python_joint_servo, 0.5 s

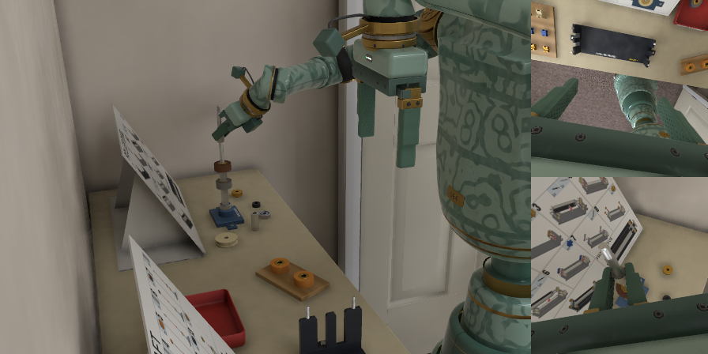R joints 49 59 -52 112 57 -116 -54, 527 -430 226, 52 -56 -65, -74 -68 0, 17. L joints 122 57 -94 108 156 -128 100, 420 278 419, 1 -1 -100, 1 -100 1, 110. Torso joints 367. Base. Camera 722 959 671, -20 -91 -37, -97 23 -4
right.servo_j([0.863, 1.022, -0.912, 1.950, 0.991, -2.021, -0.936])
right.gripper.move(0.017)
left.servo_j([2.137, 0.990, -1.640, 1.890, 2.719, -2.236, 1.739])
left.gripper.move(0.110)
torso.move(0.367)
base.move(0.000, 0.000, 0.000)

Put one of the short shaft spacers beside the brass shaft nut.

right.servo_j([1.031, 1.045, -0.791, 2.012, 1.310, -2.294, -0.933])
right.gripper.move(0.009)
left.servo_j([2.137, 0.990, -1.640, 1.891, 2.719, -2.236, 1.740])
